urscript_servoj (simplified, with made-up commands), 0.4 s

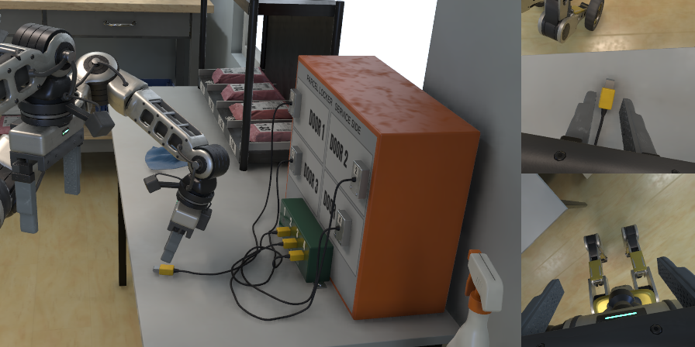R joints 148 15 -94 88 146 -102 77, 279 -9 330, 0 0 -100, 0 -100 0, 110. L joints -22 121 9 109 -56 84 30, 313 379 51, -33 -6 -94, -18 98 0, 29. Torso joints 241. Base. Camera 720 -813 782, -18 90 -40, 97 22 7
right: servoj([2.5842, 0.2536, -1.6458, 1.5273, 2.5524, -1.7795, 1.3457])
right: rq_move(0)
left: servoj([-0.3832, 2.1052, 0.1600, 1.8956, -0.9761, 1.4742, 0.5244])
left: rq_move(188)
set_torso([0.241])
set_base([0.000, 0.000, 0.0000])

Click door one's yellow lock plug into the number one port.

left: servoj([-0.4712, 2.0945, 0.1545, 1.8930, -1.0046, 1.3876, 0.5550])
